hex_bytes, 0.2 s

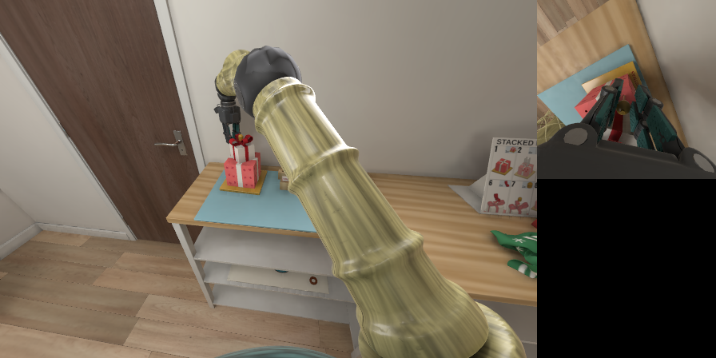R -167 346 803, 0 100 0, 78 0 63, 23. Camera 544, 0 58 81, 100 0 0

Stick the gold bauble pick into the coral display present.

7F97FA8B9800800800CF8
